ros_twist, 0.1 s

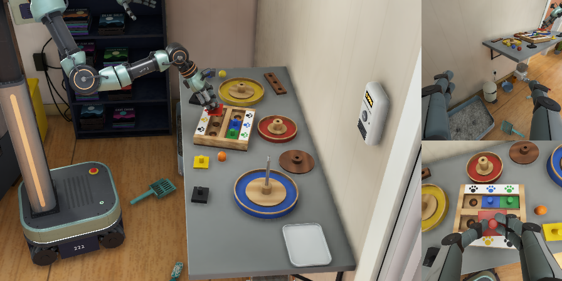R 580 -483 130, 50 -20 -84, -43 -90 -5, 9, tips 0 -13 145, 12 13 146, -12 13 147. L 516 335 138, 61 -72 -34, -78 -62 -8, 126, tips 0 75 145, 12 -74 147, -12 -74 147. Base. Camera 54 -1945 1213, 26 73 -63, 94 -33 0

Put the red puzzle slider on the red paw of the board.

right_twist: {linear: {x: -0.059, y: -0.096, z: -0.089}, angular: {x: 0.04, y: -0.06, z: -0.19}}
right_gripper: {position: 0.000}
right_thumb: {thumb_x: 0.000, thumb_y: 0.000, thumb_z: 0.000}
right_index: {index_x: 0.000, index_y: 0.000, index_z: 0.000}
right_middle: {middle_x: 0.000, middle_y: 0.000, middle_z: 0.000}
left_twist: {linear: {x: 0.000, y: 0.000, z: 0.000}, angular: {x: 0.00, y: 0.00, z: 0.00}}
left_gripper: {position: 0.126}
left_thumb: {thumb_x: 0.000, thumb_y: 0.000, thumb_z: 0.000}
left_index: {index_x: 0.000, index_y: 0.000, index_z: 0.000}
left_middle: {middle_x: 0.000, middle_y: 0.000, middle_z: 0.000}
cmd_vel: {linear: {x: 0.000, y: 0.000}, angular: {z: 0.00}}
